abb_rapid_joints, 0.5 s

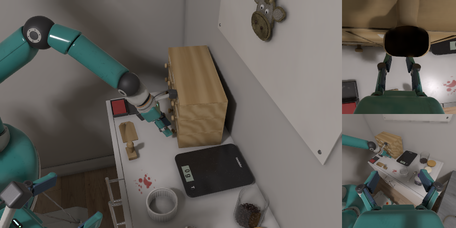R joints 49 -5 97 56 83 83, 415 -387 375, 70 62 -37, 62 -77 -14, 96. L joints -17 53 80 -48 30 43, 673 38 49, 49 -7 -87, -14 -99 0, 37. Torso joints 479. Camera 497 -694 828, 18 70 -69, 97 -25 0
T_ROB_R: MoveAbsJ [49.3,-4.6,96.8,56.2,82.5,82.9], vmax, fine, tool0;
T_ROB_R: g_MoveTo 96.0;
T_ROB_L: MoveAbsJ [-17.1,53.3,80.3,-48.2,29.7,42.9], vmax, fine, tool0;
T_ROB_L: g_MoveTo 36.8;
Set_torso [479.4];

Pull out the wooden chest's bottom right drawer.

T_ROB_L: MoveAbsJ [-16.4,56.7,76.7,-48.3,29.6,42.7], vmax, fine, tool0;
T_ROB_L: g_MoveTo 12.9;
